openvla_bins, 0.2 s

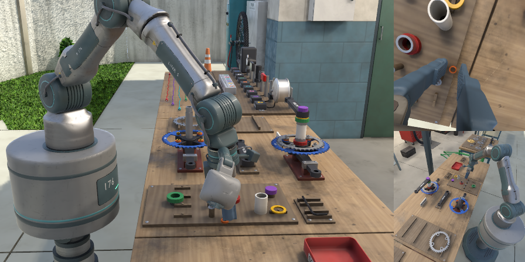R 75 192 958, 12 93 36, 5 36 -93, 27. Base. Camera 513, 0 -95 -32

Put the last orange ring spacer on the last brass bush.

128 134 130 128 128 128 64 128 128 128
